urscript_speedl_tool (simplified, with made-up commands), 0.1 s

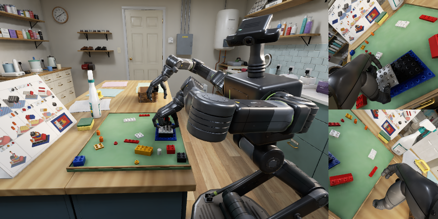R -37 277 934, 4 100 1, -98 4 -21, 70, tips 15 4 124, 24 89 125, 6 90 125, -10 40 66, -21 39 60. L 9 344 666, 0 100 0, 100 0 1, 35, tips 15 -13 113, 16 -81 114, 6 -45 62, -10 -43 56, -22 -42 51. Base. Camera 392, 0 35 94, 100 -1 0

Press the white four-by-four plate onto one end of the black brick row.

right: speedl(in_tool([-0.003, 0.001, 0.001, 0.00, 0.00, 0.00]), a=5)
right: rq_move(69)
right: set_thumb([0.000, 0.000, 0.000])
right: set_index([0.000, 0.000, 0.000])
right: set_middle([0.000, 0.000, 0.000])
right: set_ring([0.000, 0.000, 0.000])
right: set_little([0.000, 0.000, 0.000])
left: speedl(in_tool([-0.006, -0.001, 0.005, 0.00, 0.00, 0.00]), a=5)
left: rq_move(202)
left: set_thumb([0.000, 0.000, 0.000])
left: set_index([0.000, 0.000, 0.000])
left: set_middle([0.000, 0.000, 0.000])
left: set_ring([0.000, 0.000, 0.000])
left: set_little([0.000, 0.000, 0.000])
set_base([0.000, 0.000, 0.00])
